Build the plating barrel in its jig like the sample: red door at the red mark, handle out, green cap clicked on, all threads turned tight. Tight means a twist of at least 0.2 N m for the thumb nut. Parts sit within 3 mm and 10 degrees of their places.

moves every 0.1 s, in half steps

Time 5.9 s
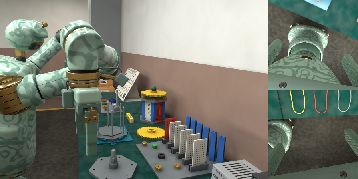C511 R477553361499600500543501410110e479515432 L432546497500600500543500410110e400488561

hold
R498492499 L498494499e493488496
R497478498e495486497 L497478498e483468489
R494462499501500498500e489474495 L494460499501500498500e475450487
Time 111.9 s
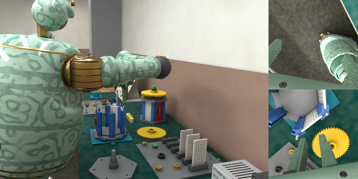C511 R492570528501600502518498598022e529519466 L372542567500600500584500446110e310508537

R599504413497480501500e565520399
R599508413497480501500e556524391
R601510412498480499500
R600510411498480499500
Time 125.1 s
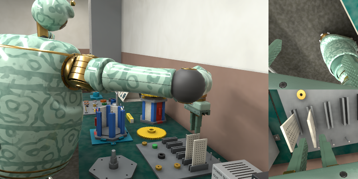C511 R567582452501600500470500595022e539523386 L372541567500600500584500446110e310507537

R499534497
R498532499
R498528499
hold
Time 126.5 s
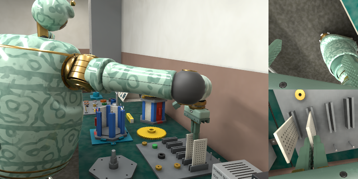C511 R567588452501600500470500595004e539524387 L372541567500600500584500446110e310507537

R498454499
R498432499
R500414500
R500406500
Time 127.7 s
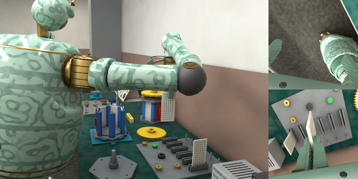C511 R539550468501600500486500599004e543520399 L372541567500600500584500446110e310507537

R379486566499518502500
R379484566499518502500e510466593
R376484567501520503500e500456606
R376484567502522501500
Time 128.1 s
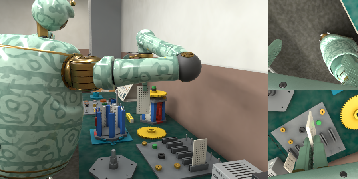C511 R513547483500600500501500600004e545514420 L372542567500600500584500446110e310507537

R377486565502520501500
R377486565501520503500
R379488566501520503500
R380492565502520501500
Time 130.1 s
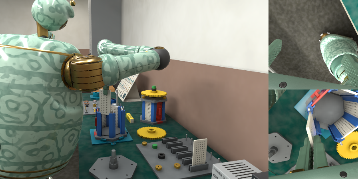C511 R469559508499600501527500596004e527510467 L372541567500600500584500446110e310507537

R498560499
R498570499e500562504
R501574498
R501574498
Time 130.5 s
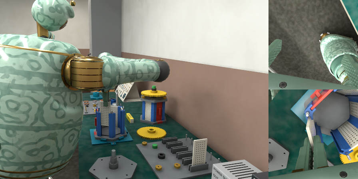C511 R469575508500600500527500596004e528523468 L372542567500600500584500446110e310508537

R498570499
R498562499
R498544499
R501526498
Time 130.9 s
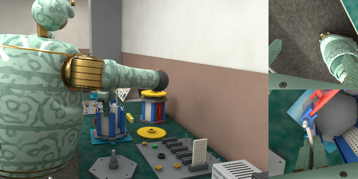C511 R469587508500600500527500596004e527533467 L372541567500600500584500446110e310507537

R501512498
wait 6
R501498498
hold
hold
R500498500500500500513
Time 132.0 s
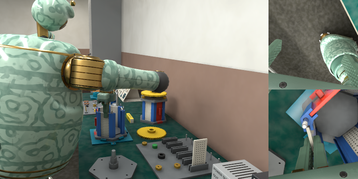C511 R469588508500600500527500596004e527534466 L372542567500600500584500446110e310507537

hold
hold
R499500497
R499498497
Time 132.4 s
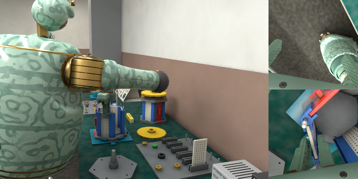C511 R469588508500600500527500596017e527534466 L372542567500600500584500446110e310507537

R500490500
R500476500
R501456498e503472502
R508438495500498500500e508460498
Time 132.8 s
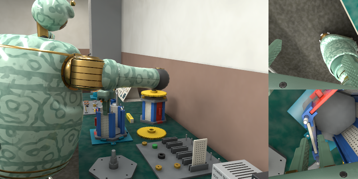C511 R469582508500600501527500596017e528530467 L372542567500600500584500446110e310507537

R528436489500494500500
R551446482500490500505
R581464472500484500500
R605482464498478499500
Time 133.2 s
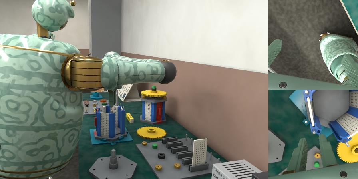C511 R480570504499600501519499598022e535523458 L372542567500600500584500446110e310508537

R619492460498476499500
R623496461498476499500e539520395
R626496460498476499500
R627498458498474499500
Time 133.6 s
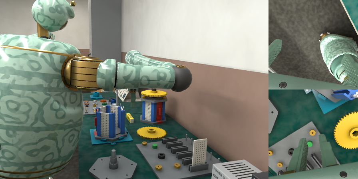C511 R507569495499600500501500600022e544526435 L372542567500600500584500446110e310508537

R627498458498474499500
R627498458499474497500
R625498457501476498500
R628496457501476498500
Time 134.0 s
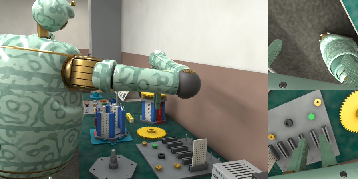C511 R534568486499600500481499598022e545527416 L372541567500600500584500446110e310508537

R627496458499474497500
R623498461499476497500
R609498464499478497500
R593498468499482497500
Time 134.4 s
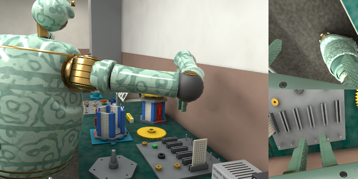C511 R560567476500600500464500593022e545528408 L372541567500600500584500446110e310508537

R566498477499488497500
R541500487499492497500
R518500494
R506500499500498500500
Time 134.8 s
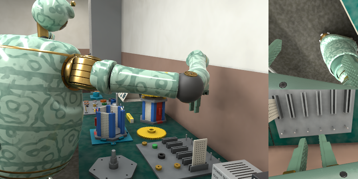C511 R570567473500600500457500590022e545528408 L372541567500600500584500446110e310508537

R501500498500500500500
hold
hold
B493504495
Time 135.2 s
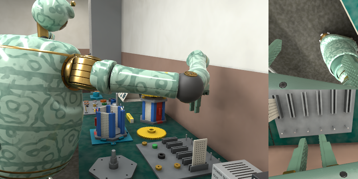C511 R570568473500600500457500590022e545528408 L372542567500600500584500446110e310508537

B481510486
B471516478
B463521473
B459523470
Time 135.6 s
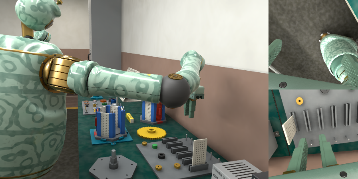C511 R559567453500600500464500593022e531528393 L368541561500600500580500440110e304508536

B461522471
B467519475
B477513482
B489506492
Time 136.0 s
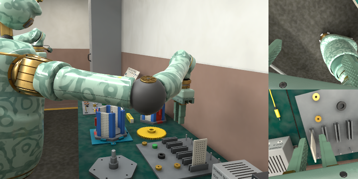C511 R546567436501600500470500595022e513528376 L363541557500600500576500435110e298508536

hold
hold
hold
hold
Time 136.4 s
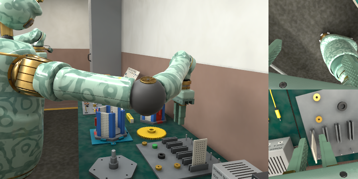C511 R547567436500600500470500595022e512528376 L363541557500600500576500435110e298508536

R507502500
R522510502
R539518505
R557524507
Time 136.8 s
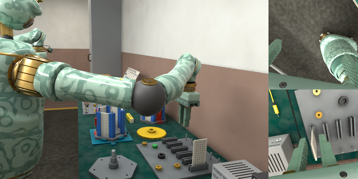C511 R553570437500600500470500595022e513529379 L363541557500600500576500435110e298508536

R578530511
R589536512
R569540510
R542534505
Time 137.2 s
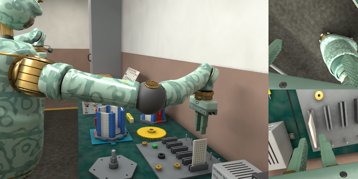C511 R569579439499600500470500595022e514533393 L363542557500600500576500435110e298508536

R519518500
R506504499
hold
hold
R500500500
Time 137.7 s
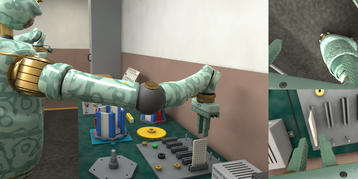C511 R570580439500600500470500595022e514534395 L363541557500600500576500435110e298508536

R500502500
R500510500
R502522501
R502530501
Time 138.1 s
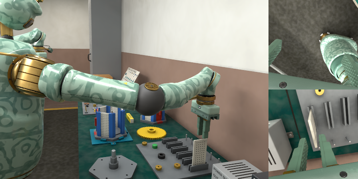C511 R571583439500600500470500595022e514535395 L363541557500600500576500435110e298508536

R499534502
R500532500
R500526500
R500514500501500498500
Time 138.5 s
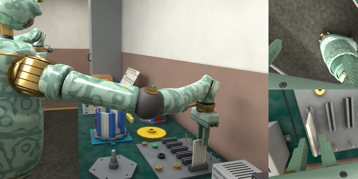C511 R571590440500600500470500595022e514538396 L363541557500600500576500435110e298508536

hold
hold
R499498497500500500478
hold
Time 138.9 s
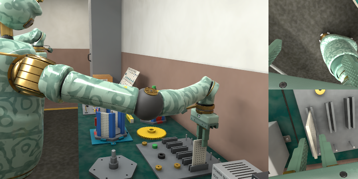C511 R571590439501600500470500595012e513538396 L363541557500600500576500435110e298508536

hold
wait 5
R498500499
hold
hold
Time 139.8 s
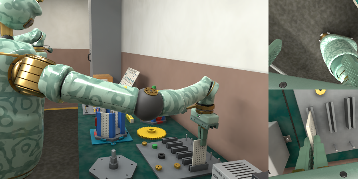C511 R571590439501600500470500595004e513538395 L363541557500600500576500435110e298508536

R498490499
R498476499
R500452500
R500432500
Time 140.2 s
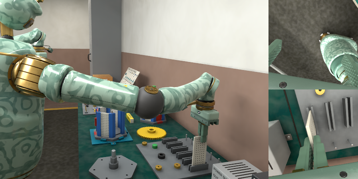C511 R571585439501600500470500595004e514536395 L363541557500600500576500435110e298508536

R498416499
R497408501
R492408505500498500500
R483414513
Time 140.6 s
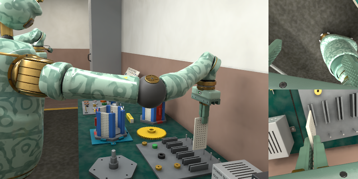C511 R570566440501600500469500595004e515528396 L363541557500600500576500435110e298508536

R463432529500494500500
R443448547500490500500
R422464565499488502500
R405476578501486503500
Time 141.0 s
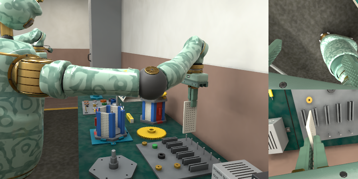C511 R558554450501600500464500593004e516523397 L363541557500600500576500435110e298508536

R396484584501484503500
R396486584501484503500
R395484586501484503500
R393486586501482503500
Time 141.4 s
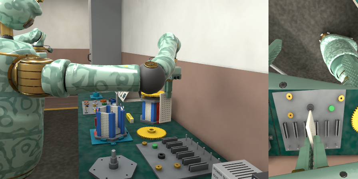C511 R540551466501600501454500589004e515520405 L363541557500600500576500435110e298508536

R393486586500482500500
R394484588502484501500
R395484586501484503500
R395486583501484503500
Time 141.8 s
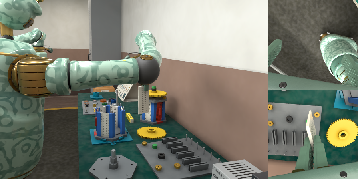C511 R514547488500600501442500581004e512516420 L363541557500600500576500435110e298508536

R395486583502484501500
R397486582500484500500
R405488578500484500500
R416494568502486501500
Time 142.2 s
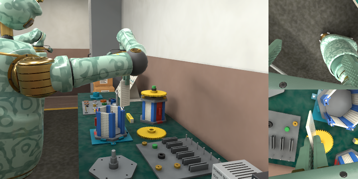C511 R492545507500600500432500574004e502512439 L363542557500600500576500435110e298508536

R448506543
R478516517503496499500
R496514502
hold
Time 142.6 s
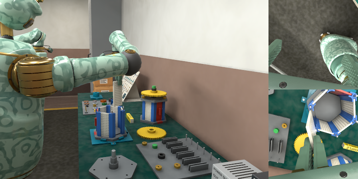C511 R485547513500600501429499571004e498513445 L363541557500600500576500435110e298508536

hold
hold
R500508500
R499516502
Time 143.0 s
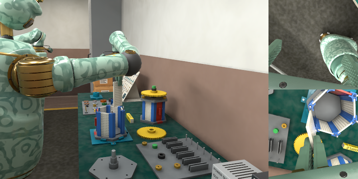C511 R485548513500600501429499571004e499514445 L363541557500600500576500435110e298508536

R498520503
R498522503e497524508
R500526500500502500500
R501528498
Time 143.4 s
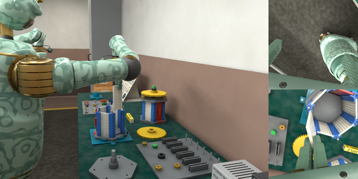C511 R485553513500600501430499571004e498519446 L363542557500600500576500435110e298508536

R501534498500500500500
R498546499
R498560499
R500572500
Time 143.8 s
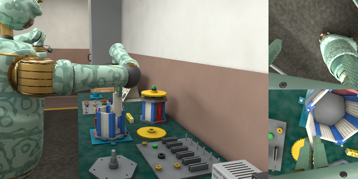C511 R485564513500600500430500571004e499527445 L363541557500600500576500435110e298508536

R500576500
R500576500
R498572499
R499564497
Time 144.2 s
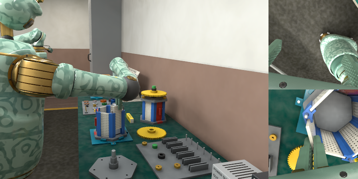C511 R485581513500600500430500571004e497538444 L363542557500600500576500435110e298508536

R499546497
R500526500
R500510500
hold
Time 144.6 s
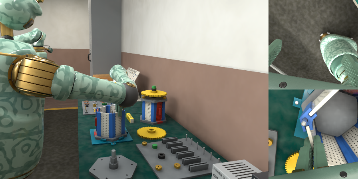C511 R485588513500600500430500571004e496543443 L363541557500600500576500435110e298508536

R499500497
hold
R498500499500500500513
hold
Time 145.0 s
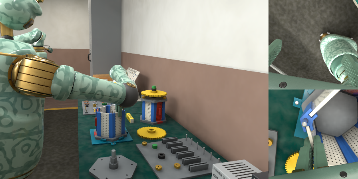C511 R485588513500600500430500571005e496543443 L363541557500600500576500435110e298508536

hold
hold
R500496500
R500488500
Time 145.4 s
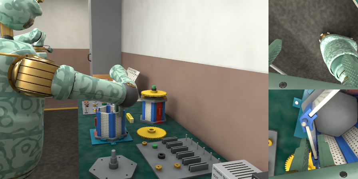C511 R485588513500600500430500571017e496543443 L363542557500600500576500435110e298508536

R501476498
R500456496
R500438493
R500436474
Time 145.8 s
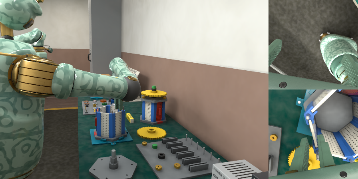C511 R485577512500600501430500571017e498537443 L363542557500600500576500435110e298508536

R501446449499500502529
R502470417
R502496391e547502412
R502518379497498501500e541518399
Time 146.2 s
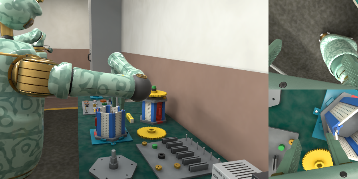C511 R485572493500600501430499571046e507533429 L363541557500600500576500435110e298508536

R501534376
R500546378
R502554379
R502556379
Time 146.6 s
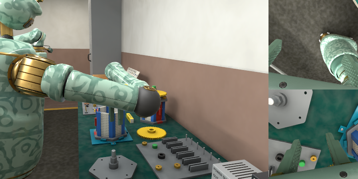C511 R486583467501600501429500570046e513539405 L363542557500600500576500435110e298508536

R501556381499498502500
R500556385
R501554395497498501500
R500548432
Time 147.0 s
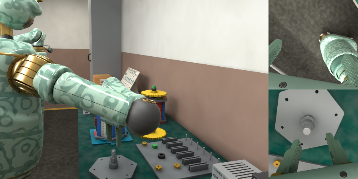C511 R486595443501600500428501569046e510542378 L363541557500600500576500435110e298508536

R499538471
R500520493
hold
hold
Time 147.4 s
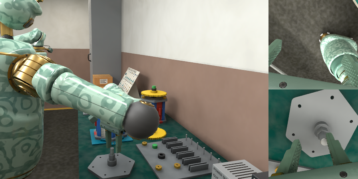C511 R486598441501600499428501569046e509542374 L363541557500600500576500435110e298508536

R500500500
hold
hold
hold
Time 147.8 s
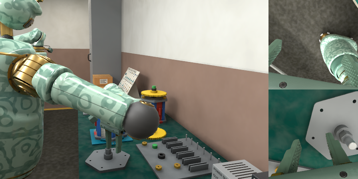C511 R486598441501600499428501569046e509543374 L363541557500600500576500435110e298508536

R499496502
R492482516
R481472538500498500500
R468482567500496500500
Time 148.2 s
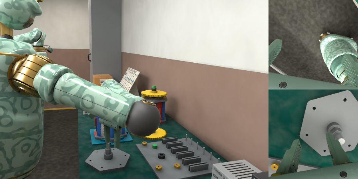C511 R483595447500600499427501569046e510543379 L363541557500600500576500435110e298508536

R461498586500496500500
R471514562
R486524527
R495518504
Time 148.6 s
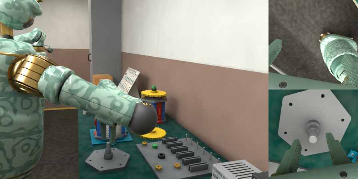C511 R478598459500600499426501568046e510549395 L363542557500600500576500435110e298508536

R500506500
hold
hold
R499508497
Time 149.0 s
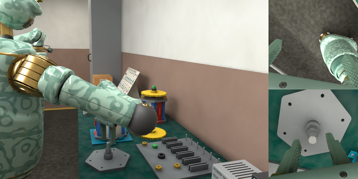C511 R478599459500600499426501568046e510550395 L363541557500600500576500435110e298508536

R499518497500498500500
R501526498
R500530500
R500532500
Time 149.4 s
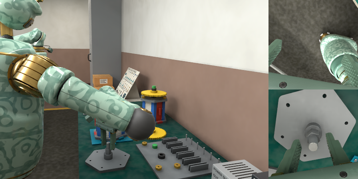C511 R478605459500600499426501567046e508553394 L363541557500600500576500435110e298508536

R500532500
R498528499
R499522497e490520494
R501512498
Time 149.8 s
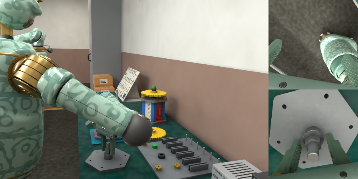C511 R478611458500600499426501567046e506557393 L363542557500600500576500435110e298508536

hold
hold
R498498499501500498460
R498498499501500498460
R500500500500500500468
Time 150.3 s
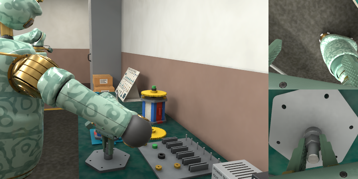C511 R478611458501600499426501567024e506558393 L363541557500600500576500435110e298508536

hold
hold
hold
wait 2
R500484500
